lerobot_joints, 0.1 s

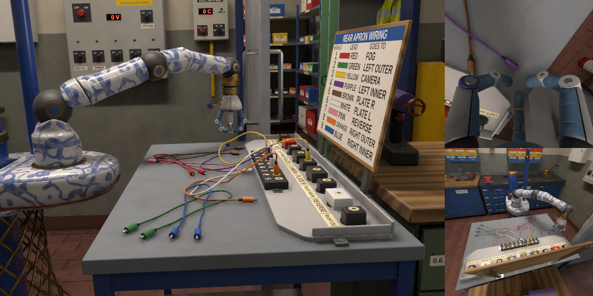R joints -23 65 25 38 -23 81 -48, 611 324 895, -1 -1 -100, 7 100 -1, 25, tips 0 -20 133, 18 10 132, -18 10 133. Torso joints 493. Base. Camera 518 -1267 1203, 3 97 -22, 100 -4 -3
{"j1.pos": -22.6, "j2.pos": 64.7, "j3.pos": 25.0, "j4.pos": 37.8, "j5.pos": -22.7, "j6.pos": 81.2, "j7.pos": -48.1, "grip.pos": 17, "thumb_x.pos": 0.0, "thumb_y.pos": -20.3, "thumb_z.pos": 133.0, "index_x.pos": 17.6, "index_y.pos": 10.1, "index_z.pos": 132.1, "middle_x.pos": -17.6, "middle_y.pos": 10.4, "middle_z.pos": 132.6, "t1.pos": 493.5, "forward.pos": 0.0, "left.pos": 0.0, "turn_left.pos": 0.0}

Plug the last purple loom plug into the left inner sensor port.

{"j1.pos": -16.5, "j2.pos": 59.6, "j3.pos": 28.7, "j4.pos": 53.0, "j5.pos": -25.6, "j6.pos": 72.7, "j7.pos": -54.4, "grip.pos": 18, "thumb_x.pos": 0.0, "thumb_y.pos": -20.0, "thumb_z.pos": 132.4, "index_x.pos": 17.7, "index_y.pos": 10.1, "index_z.pos": 132.1, "middle_x.pos": -17.5, "middle_y.pos": 10.4, "middle_z.pos": 132.7, "t1.pos": 493.4, "forward.pos": 0.0, "left.pos": -0.1, "turn_left.pos": 0.0}
